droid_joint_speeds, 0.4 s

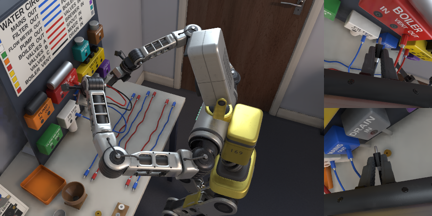R joints 103 44 -105 96 -101 46 -105, 590 -144 139, 58 31 -76, -12 -88 -46, 13. L joints 110 34 -88 86 -92 68 -108, 588 94 292, 58 -31 -76, 13 -88 46, 13. Torso joints 349. Base. Camera -33 853 1265, 22 -63 -75, -94 -35 2

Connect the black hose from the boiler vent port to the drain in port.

[-0.23, -0.05, 0.11, -0.37, 0.49, -0.20, -0.84, 1.00, -0.16, -0.14, 0.12, -0.38, 0.22, -0.13, -0.56, 1.00, 0.000, 0.000, 0.000, 0.000]
